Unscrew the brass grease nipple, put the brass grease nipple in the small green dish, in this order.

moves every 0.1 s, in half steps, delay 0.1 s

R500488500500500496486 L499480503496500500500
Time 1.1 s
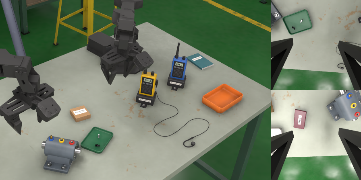C537 R444717481499600500564501577066 L502717547500600501564499577066

R503490510500516496500 L503478510
R507492526500542496500 L507476521
R514492554500566496500 L514470541
R525494582500580496500 L522454559
R535498607500584496500 L529440573
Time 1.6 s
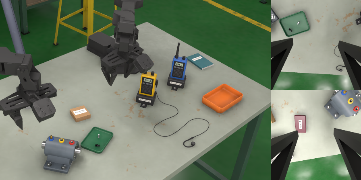C537 R445717485499600500580501559052 L503720549500600504564497577066

R542504623500584496500 L534436582
R542518628501582497500 L536440585
R540536624501582497500 L536444585
R532554606500582496500 L535446586
R522566580502584495500 L532446585
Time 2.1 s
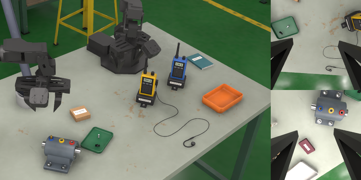C537 R451722506499600499600501503052 L509714563500600504564497577066

R513566552502584495500 L528448578
R505562529501584497500 L524454567
R503546517502568499500 L518462552
R500526509500542500500
hold
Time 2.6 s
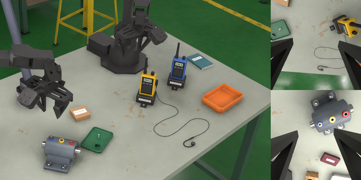C537 R454733515500600500587500450052 L514710575500600502564498577066

hold
R499504503499502498470
R502518495497504499500
R502534487495508498500
R504556482493510499500
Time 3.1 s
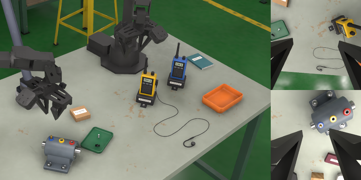C537 R454735515500600499584499445034 L514710576500600502564498577066

R504568479491512500500
R504568482491512500500
R502556487491512500500
R502536495
R501518497
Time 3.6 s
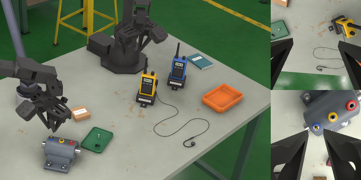C537 R454747512499600493579497439022 L514710576500600502564498577066

hold
hold
R498508501499500498490
R497514499
R497522499
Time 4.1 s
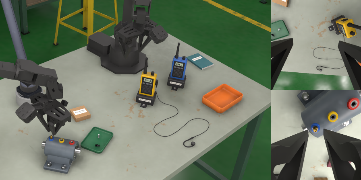C537 R454749512499600492579496438017 L514710576500600502564498577066

R497524499
R498524501
R500520500
hold
hold
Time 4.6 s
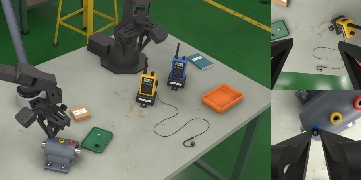C537 R453753511499600492579496438012 L514710576500600502564498577066

hold
R500502500500500500488
hold
R502502499
hold
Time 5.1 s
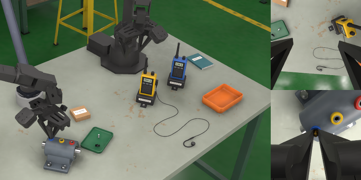C537 R453753511499600492579496439006 L514710576500600502564498577066

R500502500502500499500
R500500500500488500500
R502498499501472502500
R502498499501450502500
R503496501500430504500
R504494500501404506500
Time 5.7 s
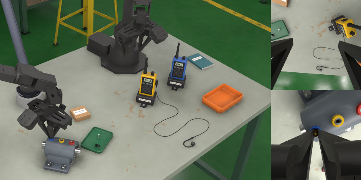C537 R454753511499600492588497452006 L514710576500600502564498577066

R505494502500382509500
R505492502501366511500
R506492503501360511500
R505490504501358511500
R505488504501358511500
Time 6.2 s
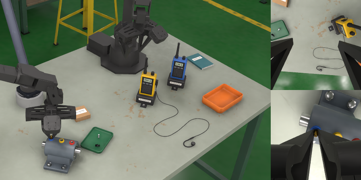C537 R454753511500600492594503535006 L514710576500600502564498577066

R505488504501356511500
R504486503501356511500
R504484503501356511500
R504484503501358511500
R502484503499358510500
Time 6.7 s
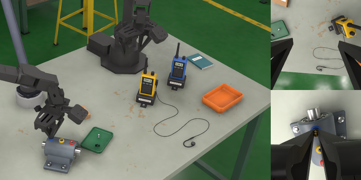C537 R455753512499600493521507598006 L514710576500600502564498577066

R500482504500358509500
R500482504500356509500
R500482504500356509500
R498482505500356509500
R497482504500358509500
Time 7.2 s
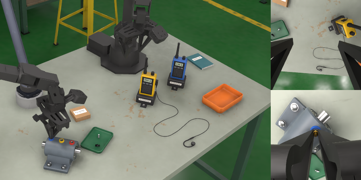C537 R455753513499600492428505570006 L514710576500600502564498577066

R497482504500356509500
R497482504500356509500
R497482502502356508500
R498482501502356508500
R498482501502356508500
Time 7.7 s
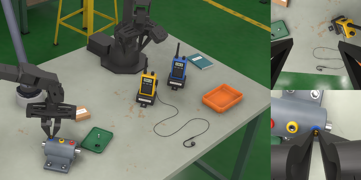C537 R454753513498600492403496477006 L514710576500600502564498577066

R499482498504356507500
R499482498504358507500
R501482497504358507500
R501482497504358507500
R502482499506364506500
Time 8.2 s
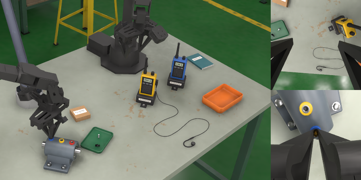C537 R453753512497600491468491406006 L514710576500600502564498577066

R502482499504400503500
R503482501503444498515
hold
hold
hold
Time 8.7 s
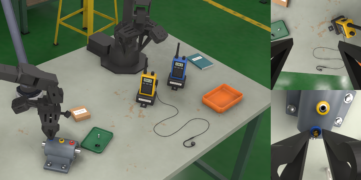C537 R453753512497600491521492403021 L514710576500600502564498577066

R503482501503506494500
R503480501501544490500
R503480501502588487500
R503480501500622484500
R504480500500638484500
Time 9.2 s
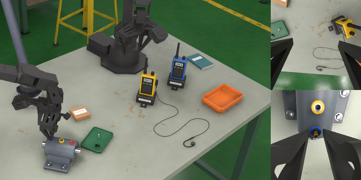C537 R453753512497600491494491401021 L514710576500600502564498577066

R504482500500642484500
R506482499500642484500
R506482499499642482500
R508482498499644482500
R507482496499644482500
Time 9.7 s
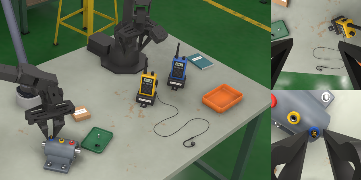C537 R453753513497600492413494451021 L514710576500600502564498577066

R508482493497644483500
R509482491498644485500
R506482490498646485500
R505482493498644485500
R505482497498644485500
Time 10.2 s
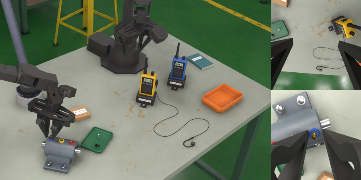C537 R454753512498600492412502547021 L514710576500600502564498577066

R505482497498644485500
R506482499500644484500
R506482499500644484500
R506482499500642484500
R507482501500642484500
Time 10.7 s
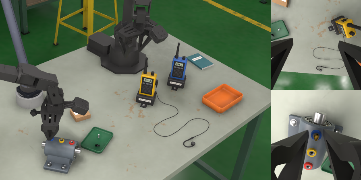C537 R453753512497600492493508599021 L514710576500600502564498577066

R507482501500642484500
R506482499500644484500
R506482499500644484500
R506482499500644484500
R506482499500644484500
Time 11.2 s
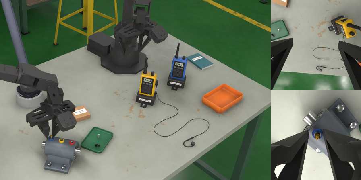C537 R453753512497600492580507559021 L514710576500600502564498577066

R504482500500644484500
R505482502500636484500
R505482502499598487500
R505482502501556490500
hold
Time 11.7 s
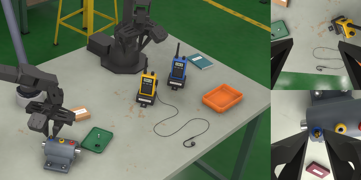C537 R453753512497600492597500474021 L514710576500600502564498577066

hold
R505482502502502495479
hold
hold
hold
